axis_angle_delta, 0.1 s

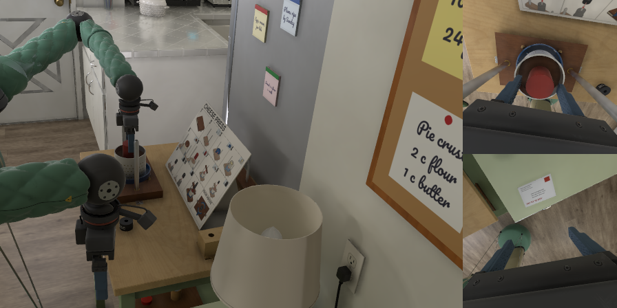R 497 -549 303, 0 0 -100, 0 -100 0, 110. L 536 246 154, 0 0 -100, 10 -99 0, 70. Base. Camera 564 -1275 968, 19 86 -48, 98 -17 9

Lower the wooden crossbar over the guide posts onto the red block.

right position: -0.1 0.0 0.0
left position: 1.4 0.0 4.6; rotation: 0.01 0.01 1.00 3.5
base: 0.0 0.0 0.0
